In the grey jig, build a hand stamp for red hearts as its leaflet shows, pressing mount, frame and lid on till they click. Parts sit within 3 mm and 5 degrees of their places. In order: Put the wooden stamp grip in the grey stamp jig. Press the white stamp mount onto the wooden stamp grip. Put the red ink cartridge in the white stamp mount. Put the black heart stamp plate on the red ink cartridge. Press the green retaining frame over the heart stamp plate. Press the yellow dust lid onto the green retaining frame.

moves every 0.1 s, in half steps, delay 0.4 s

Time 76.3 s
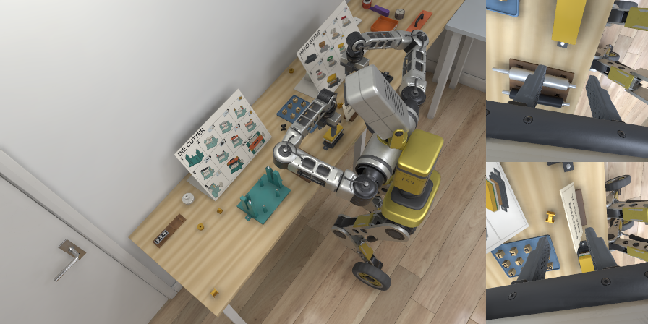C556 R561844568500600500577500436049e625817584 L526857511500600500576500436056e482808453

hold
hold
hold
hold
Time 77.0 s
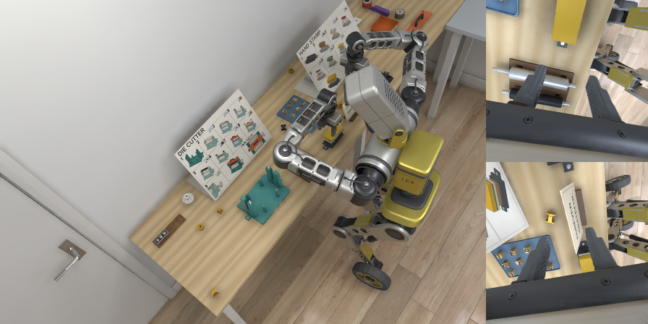C556 R561844568500600500577500436049e625817584 L526858511500600500577500436056e482808453

done
